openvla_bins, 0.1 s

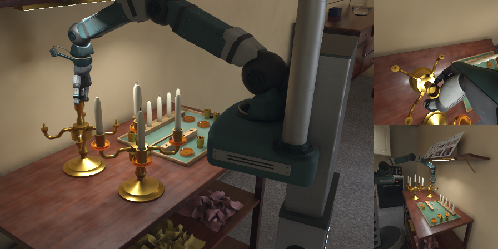R -372 -71 1388, -4 97 -23, 3 24 97, 30, tips 15 16 124, 15 78 125, 6 44 74. Base. Camera 1503, 2 -92 -40

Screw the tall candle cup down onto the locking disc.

127 128 127 129 91 112 80 128 128 128 128 128 128 128 128 128 128 128 128
